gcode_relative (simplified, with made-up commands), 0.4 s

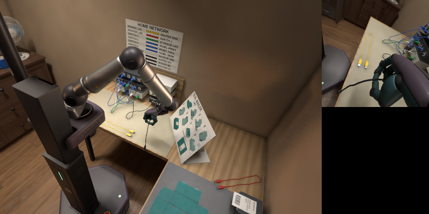R 310 -285 168, -14 3 -99, 19 98 0, 0, tips 17 38 106, 20 48 107, 7 45 63, -10 43 56, -22 42 51. Base. Camera -411 -650 997, 71 29 -64, 45 -89 9

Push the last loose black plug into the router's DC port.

G91 G1 X8.1 Y-1.5 Z19.1 A-0.1 B-0.1 C-16.8 S0.0
